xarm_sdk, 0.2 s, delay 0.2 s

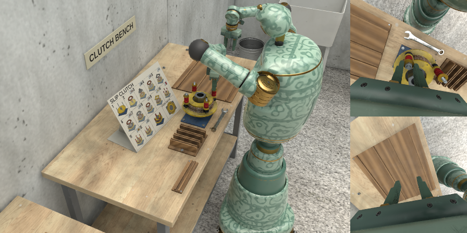R 369 -390 216, 0 0 -100, -98 20 0, 43. L 338 -42 161, 0 0 -100, -20 98 0, 25. Base. Camera -143 1514 1273, 32 -70 -63, -91 -41 -1
right.set_servo_cartesian([369.2, -390.1, 216.1, 180.0, 0.0, -101.4])
right.set_gripper_position(331)
left.set_servo_cartesian([337.9, -41.7, 160.7, -180.0, 0.1, -168.4])
left.set_gripper_position(192)
base.move(0.0, 0.0, 0.0)

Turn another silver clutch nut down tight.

left.set_servo_cartesian([338.0, -41.7, 161.3, -179.9, -0.4, -163.1])
